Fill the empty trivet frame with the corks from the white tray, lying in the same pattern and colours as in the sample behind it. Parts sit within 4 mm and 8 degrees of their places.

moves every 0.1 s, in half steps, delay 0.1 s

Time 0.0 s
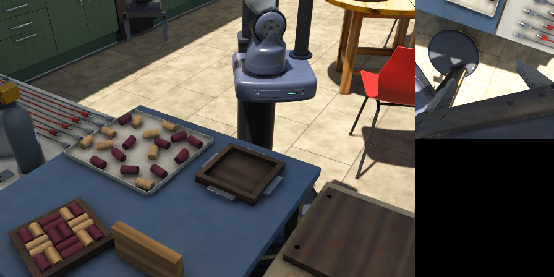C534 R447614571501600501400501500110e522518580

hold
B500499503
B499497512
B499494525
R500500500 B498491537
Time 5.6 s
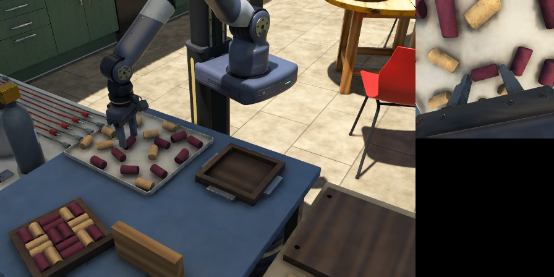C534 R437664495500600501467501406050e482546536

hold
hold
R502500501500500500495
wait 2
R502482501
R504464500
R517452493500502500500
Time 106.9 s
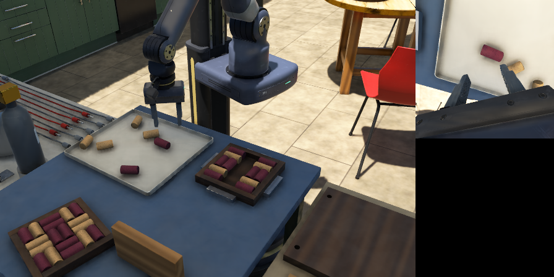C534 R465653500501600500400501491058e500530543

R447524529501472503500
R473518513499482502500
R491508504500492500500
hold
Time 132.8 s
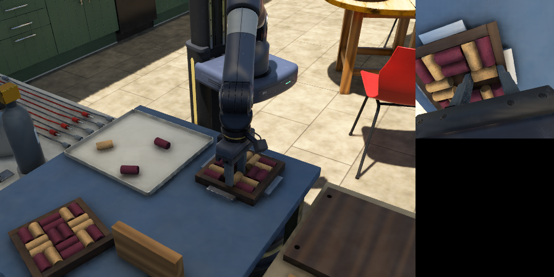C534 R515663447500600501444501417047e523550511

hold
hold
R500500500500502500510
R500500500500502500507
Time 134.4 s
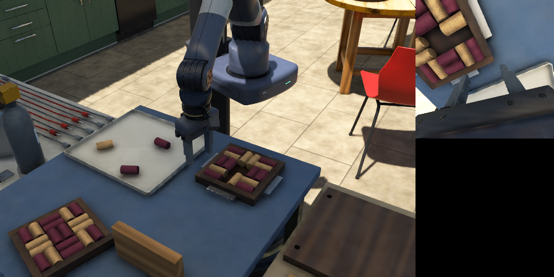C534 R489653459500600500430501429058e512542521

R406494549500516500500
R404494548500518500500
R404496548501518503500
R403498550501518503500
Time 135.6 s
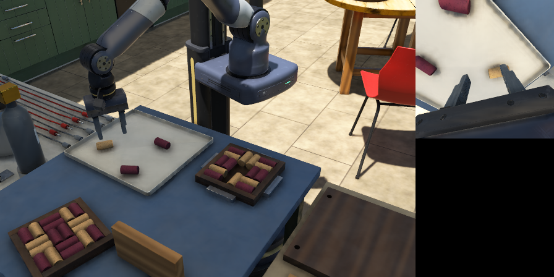C534 R426655490501600501407501463058e480549535

R470516516499510502500
R490506506
hold
hold
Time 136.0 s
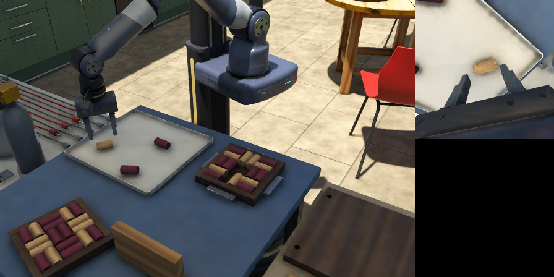C534 R420658493501600500405501468058e475553537

hold
hold
hold
R505498498
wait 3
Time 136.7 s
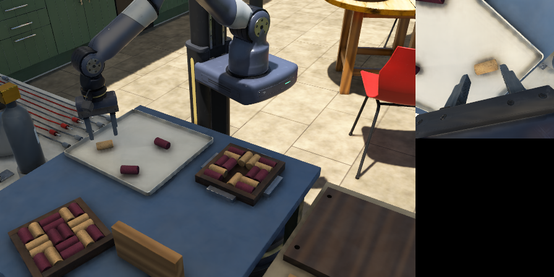C534 R420658492500600501405501468058e475553537

R497516501
R495532502
R497532501500502500500
R500518500
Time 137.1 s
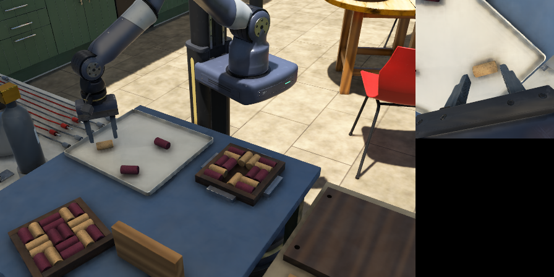C534 R419662493501600501405501468058e473555536

hold
hold
R502498501500500500485
hold
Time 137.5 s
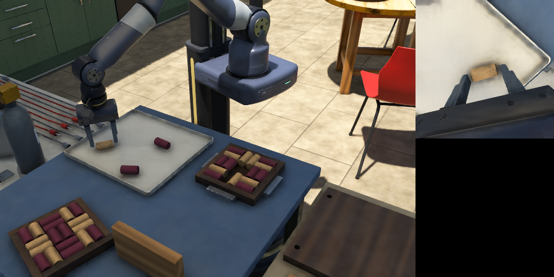C534 R419664493500600501405501469058e473556535

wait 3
R502500501500500500495
hold
hold
R502482501
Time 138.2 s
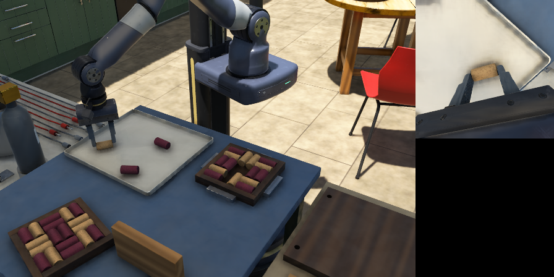C534 R419664493501600501405501469047e473556535

R504464500501498503500
R522452493499494502500
R540450482500488500500
R564458472501484498500
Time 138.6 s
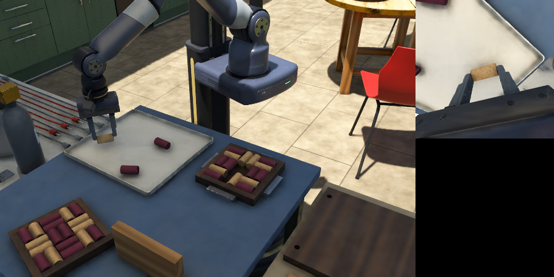C534 R422657491500600500406500466047e476552536

R584468462501482498500
R593476458500482500500
R596482457500482500500
R597488455500482500500
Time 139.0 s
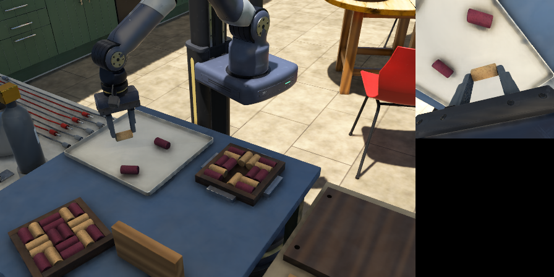C534 R440650483500600501412500453047e486544534

R596492457500482500500
R595496458500482500500
R593496458498482499500
R594498456499482497500
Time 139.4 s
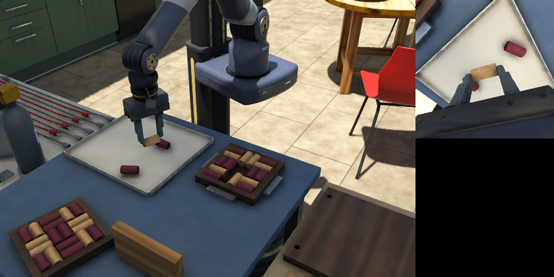C534 R461649473499600501419500441047e497540530

R593500458501482498500
R596504457500482500500
R593504458498482499500
R595506458498482499500
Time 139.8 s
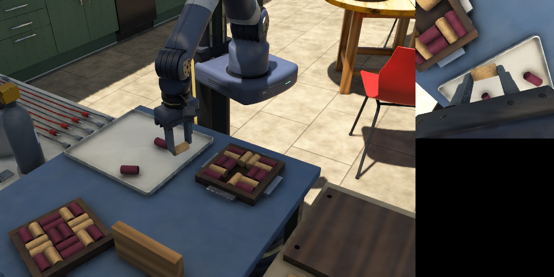C534 R481649463499600501428500431047e507539526

R595508458500482500500
R596514457500482500500
R588518459501482498500
R565520470499484497500
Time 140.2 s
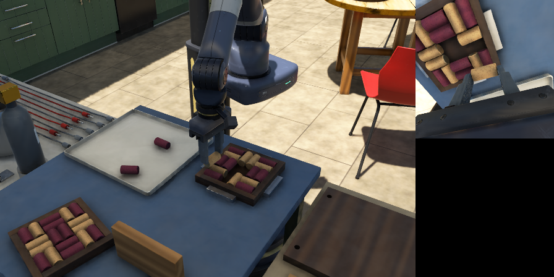C534 R502652454499600501438500421047e517542520

R543520481498486499500
R522512493
hold
R499498502
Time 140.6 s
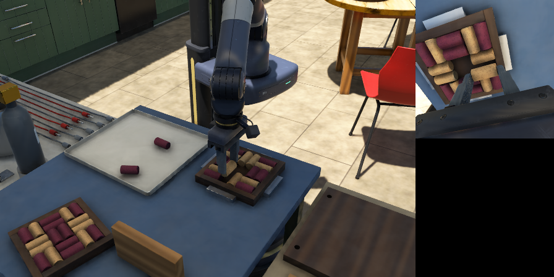C534 R510656450500600501445501417047e521545516

hold
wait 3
R496500503
hold
hold
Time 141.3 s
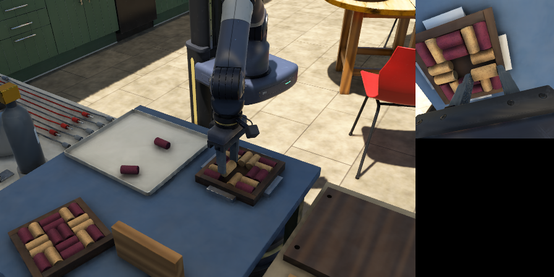C534 R510655450500600501444500417047e521545516

hold
R502510501
R502522501500502500500
R499528502
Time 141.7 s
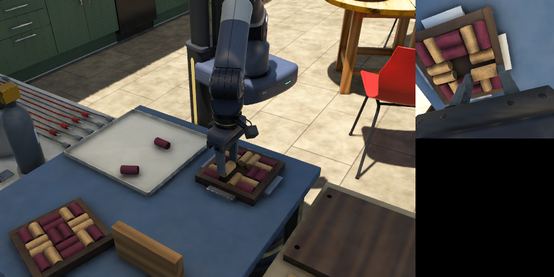C534 R510657450500600501444500417047e521545515

R499528502
R500522500
R500512500
hold
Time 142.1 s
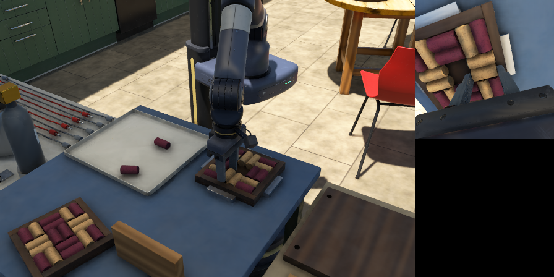C534 R510662450500600501444501417047e521548513

R499500502
hold
hold
R500500500500500500510
R500500500500500500507
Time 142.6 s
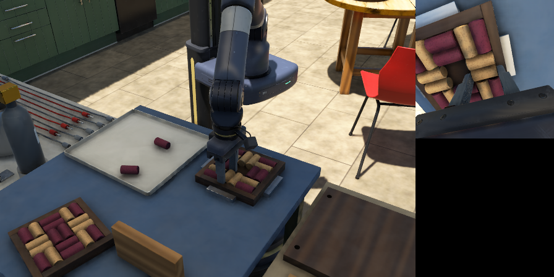C534 R510663450500600501444501417047e520549513

hold
R501498503
R501492503500500500504
R501480503
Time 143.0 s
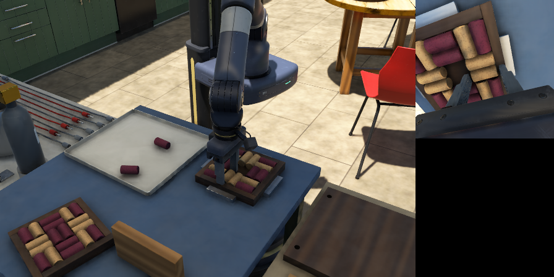C534 R510663450500600501444501417054e520549513

R489470504500506500500
R472462506500518500500
R450462510500528500500
R429470516500534500500
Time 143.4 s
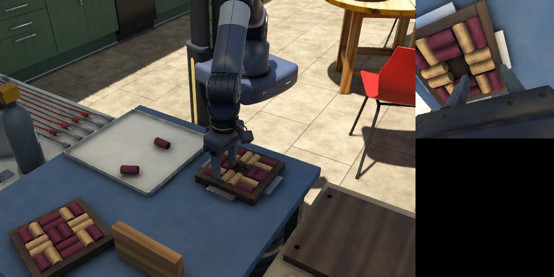C534 R507658451500600501439501421058e519546515

R416480516500536500500
R410486517500536500500
R410492517500536500500
R412494518500536500500
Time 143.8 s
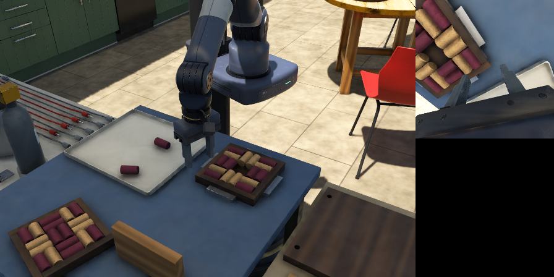C534 R489653454500600501420501440058e511545519

R413496517500536500500
R410498517499536502500
R410504517501536503500
R410506517502536501500
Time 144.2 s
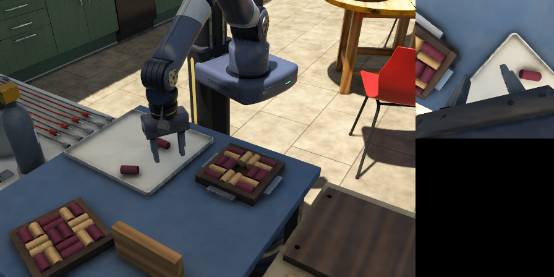C534 R470652457501600501406501465058e501547520

R410508517500536500500
R412514518500536500500
R427518515499534502500
R453520510499530502500
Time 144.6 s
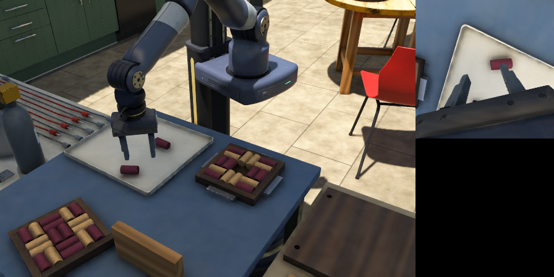C534 R450654461501600501400501492058e491554521

R474516507500522500500
R492508503
hold
R502498501
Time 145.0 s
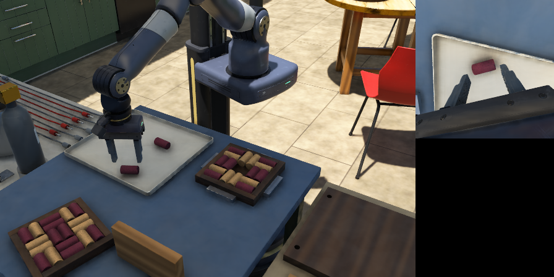C534 R443658462501600501400501508058e486558521

hold
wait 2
R504498502
hold
hold
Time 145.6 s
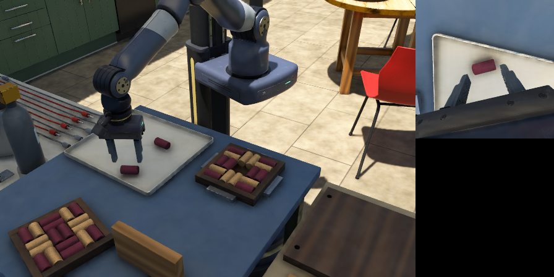C534 R443658462501600501400501508058e486558521

hold
R502514501
R504530500
R504530500
R502518501
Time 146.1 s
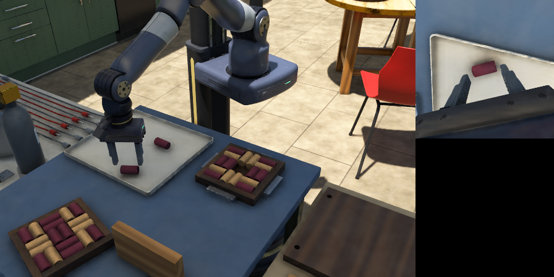C534 R443661462501600501400501508058e486559520

hold
hold
R502500501499500502485
hold
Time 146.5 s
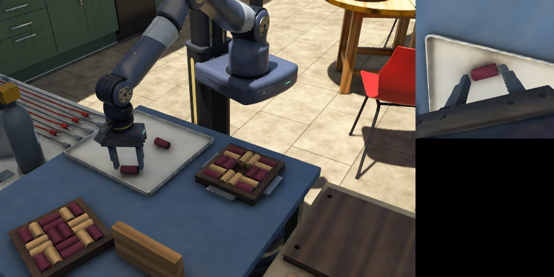C534 R443664462501600501400501508058e486561520

R502498501500500500500
hold
hold
R501498503500500500495
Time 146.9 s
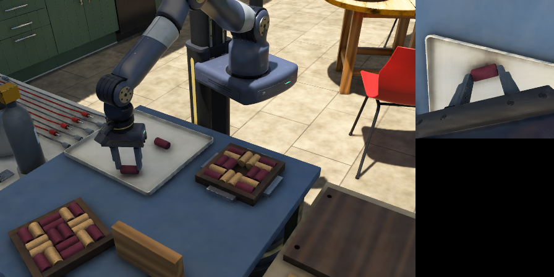C534 R443664462501600501400501508047e486561519

hold
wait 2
R502482501
R506464501500502500500
R520450501500506500500
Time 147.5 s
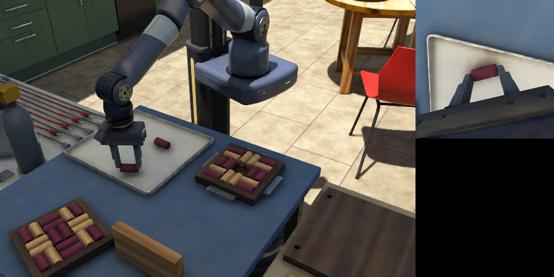C534 R443662462501600501400501508047e486560520

R538448499500512500500
R565454495500516500500
R589464493500516500500
R598474493500516500500
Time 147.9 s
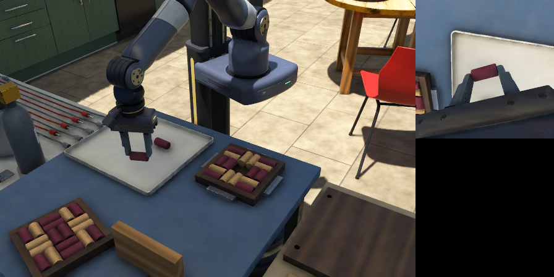C534 R454652461500600501402500517047e492551522

R600484492501518498500
R605490493501518498500
R600494492500518500500
R602498493498518499500
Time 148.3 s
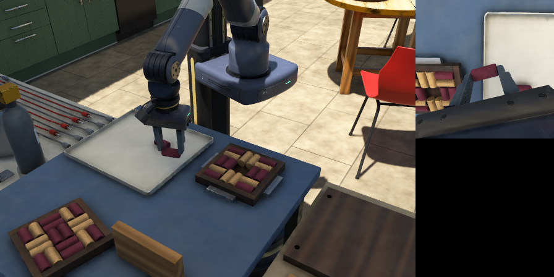C534 R476649459500600501405500530047e504543523

R602502493499518497500
R599504494501518498500
R602508493501518498500
R602514493500516500500
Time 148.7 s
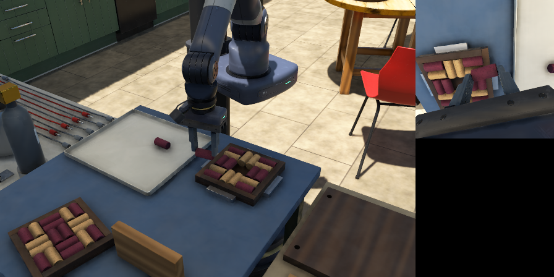C534 R498649458501600501410500544047e514540523

R593518493500516500500
R570522495501516498500
R544522498499512497500
R521514499498506499500
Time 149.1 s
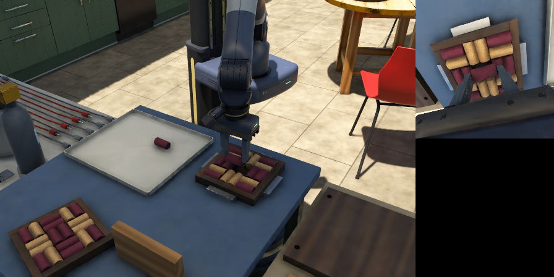C534 R516654456501600501416500554047e524540520

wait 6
R499500502
hold
hold
R499498502
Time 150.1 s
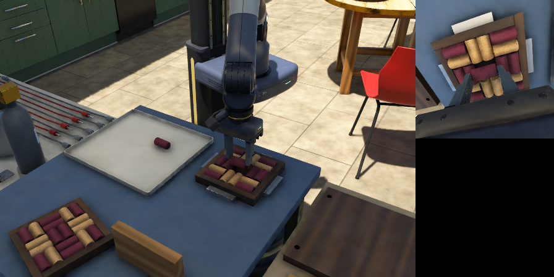C534 R517655456501600500417501555047e525541519

R499500502
R497512501500502500500
R497524501
R498524499
R499520502
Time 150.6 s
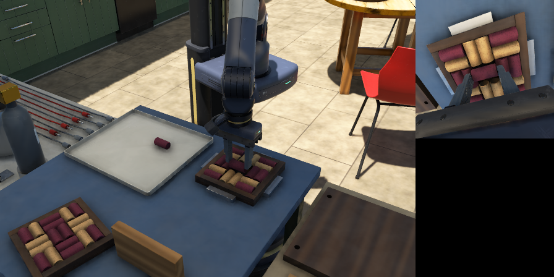C534 R517659456501600501417500556047e524542518

R499514502
R499508502
hold
hold
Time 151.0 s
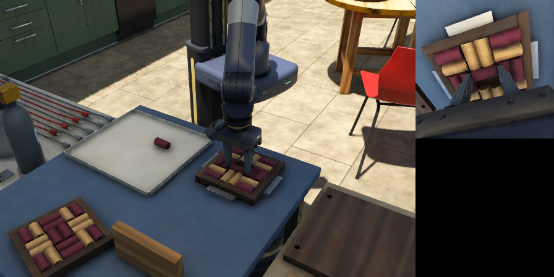C534 R517662456501600500417500556047e524544516

hold
R502498501500500500510
R500498500500500500505
hold
hold
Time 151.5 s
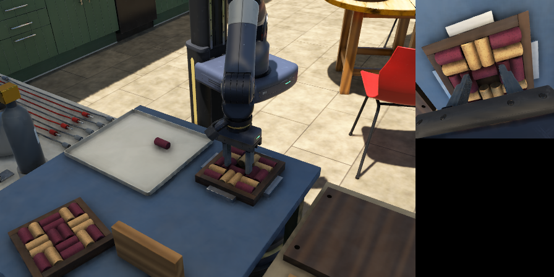C534 R517661456501600500417500556052e524544516

R501496503
R501490503
R501490503500500500478
R499494502
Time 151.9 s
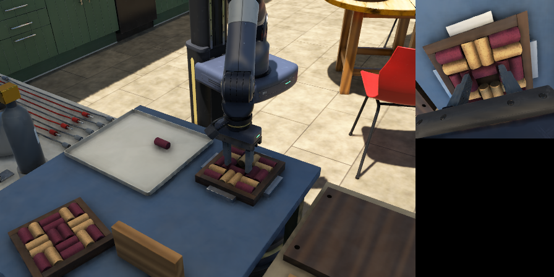C534 R517660456501600500417500556048e524543517

hold
R500498500
R500502500
R502510501
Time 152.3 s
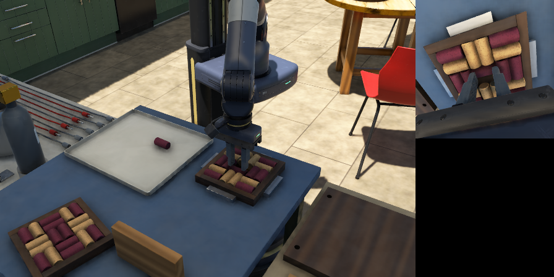C534 R517660456501600501417500556030e524543517

R501512503
hold
hold
hold
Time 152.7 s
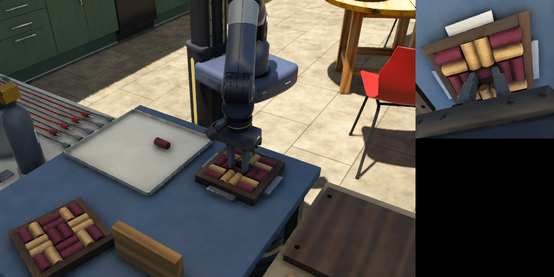C534 R517662456501600500417500556030e524544516

R499490502500500500528
R496476503
R482464513
R463460528
R440466544500502500500
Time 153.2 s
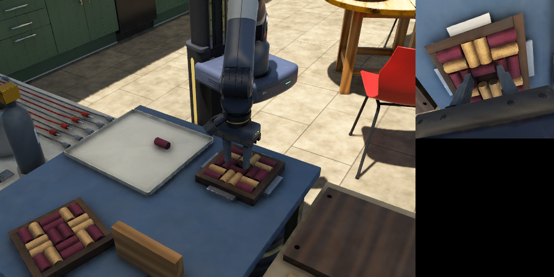C534 R515657457501600500417500556050e524541519

R424476553
R417486557
R417492559
R417498559500502500500
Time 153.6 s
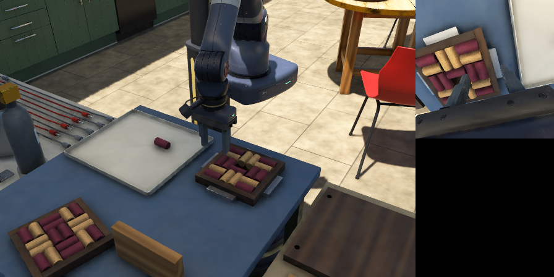C534 R500652468501600500418501557058e516535527

R418502559
R416504560
R417506559
R417514559501502503500
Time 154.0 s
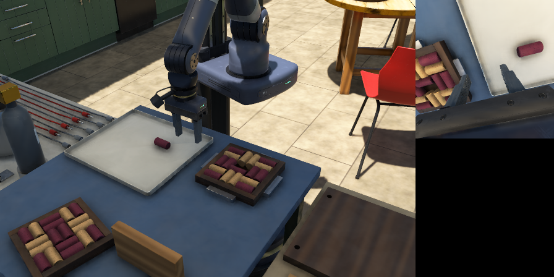C534 R481652481502600500418501557058e507533534

R423520555
R443524543
R464522527
R485514512
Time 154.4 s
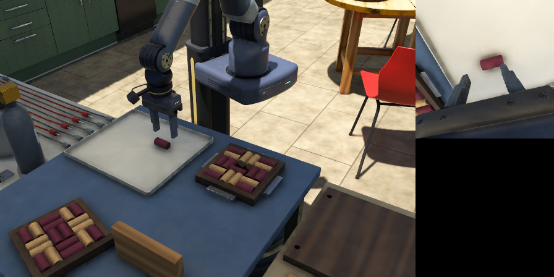C534 R465656492501600500419501558058e498534537

R496504503
hold
R502500501500502500500
hold
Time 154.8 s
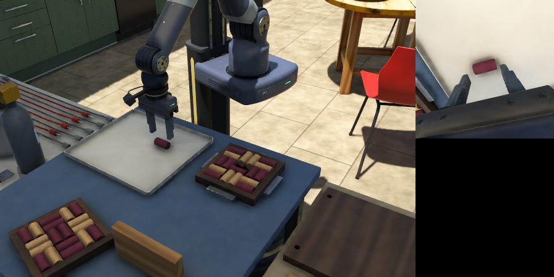C534 R463658493501600500419500558058e497535537

R502502501
R500512500
R498524499
R498526499
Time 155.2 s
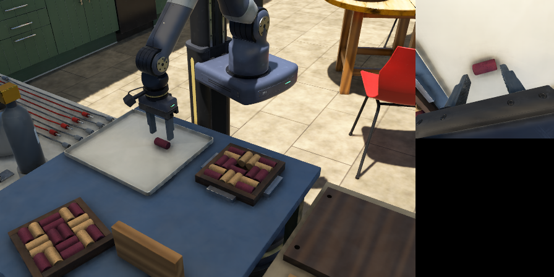C534 R463659493501600500419501559058e496536536

R500518500
R502508501
R502502501
hold
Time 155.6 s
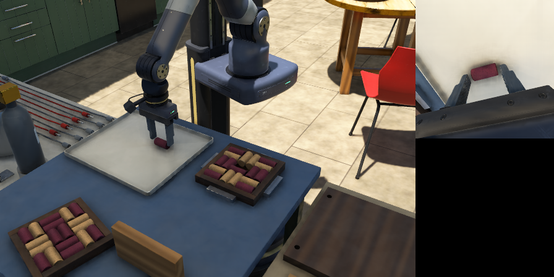C534 R463664493501600501419501559058e494539534

R500498500500502500485
hold
R502500501
hold
